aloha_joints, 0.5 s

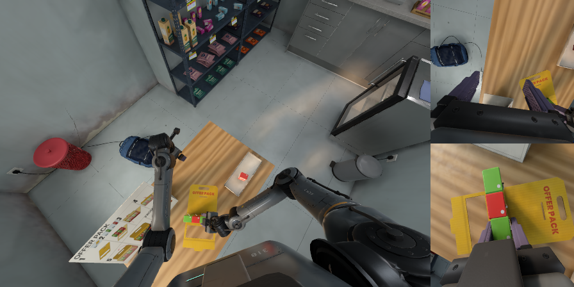R joints 28 17 -118 90 7 -44 46, 131 78 78, 17 45 -88, 93 -36 0, 38. L joints 11 -5 -15 92 14 -98 129, 499 113 267, 8 -9 -99, -81 -59 -1, 94. Torso joints 743. Base. Head -17 69. Camera 213 -17 1010, 35 -11 -93, -30 -95 0
[0.192, -0.082, -0.269, 1.602, 0.243, -1.710, 2.243, 1.00, 0.484, 0.289, -2.062, 1.571, 0.129, -0.764, 0.800, 0.41, 0.743, 0.000, 0.000, 0.000, -0.301, 1.199]

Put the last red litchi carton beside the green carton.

[0.192, -0.082, -0.268, 1.602, 0.243, -1.710, 2.243, 1.00, 0.482, 0.286, -2.060, 1.566, 0.128, -0.761, 0.800, 0.60, 0.743, 0.000, 0.000, 0.000, -0.303, 1.197]
